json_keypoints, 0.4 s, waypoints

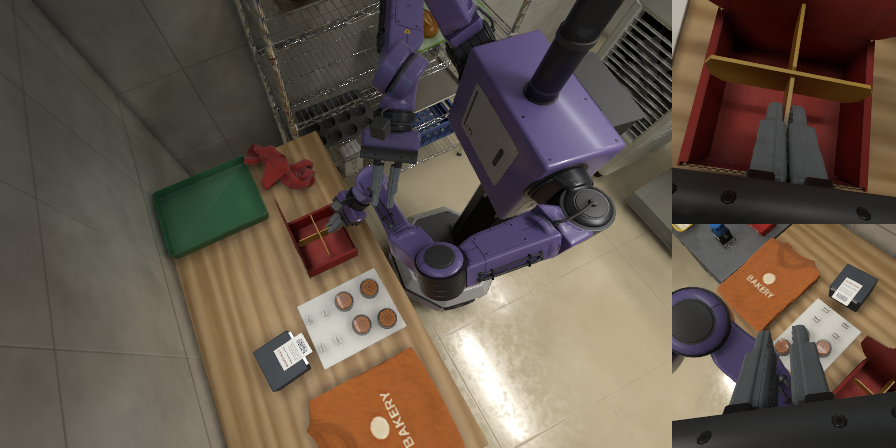R 436 137 513, 32 65 -69, 89 -45 -1, 16. L 527 -6 108, 64 11 -76, 17 -99 0, 6. Base. Camera 555 398 1083, -4 -39 -92, -96 27 -7
{"right": {"points": [397.0, 58.7, 595.8, 419.5, 145.1, 513.5, 451.6, 129.0, 513.3]}, "left": {"points": [450.6, -19.0, 199.2, 529.1, -18.9, 107.5, 524.8, 6.7, 107.5]}, "base": [0.0, 0.0, 0.000]}

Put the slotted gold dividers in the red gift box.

{"right": {"points": [397.2, 59.3, 595.8, 419.6, 145.6, 513.5, 451.8, 129.4, 513.2]}, "left": {"points": [449.4, -13.6, 149.4, 526.9, -12.0, 57.2, 523.5, 7.7, 57.0]}}
